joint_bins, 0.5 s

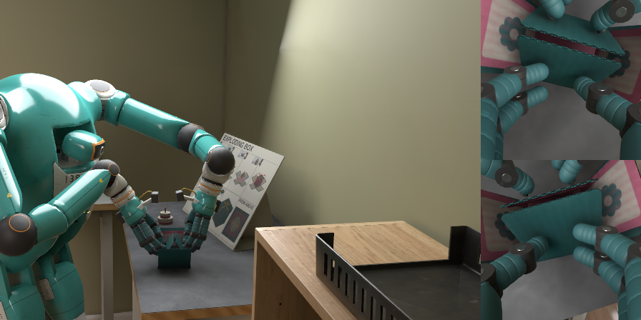R joints 48 33 -57 128 22 -89 157, 396 -12 51, 51 28 -81, 31 -94 -12, 22, tips 0 -20 146, 12 19 146, -12 19 147. L joints 76 28 -60 72 89 -93 7, 460 23 56, -30 -17 -94, -65 76 7, 23, tips 0 21 146, 12 -19 147, -12 -19 147. Torso joints 476. Base. Camera 1119 -1318 593, -35 91 -20, 93 37 3

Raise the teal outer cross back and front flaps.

129 124 136 129 141 113 123 45 128 128 128 128 128 128 128 128 128 130 129 127 129 125 128 127 46 128 128 128 128 128 128 128 128 128 128 128 128 128
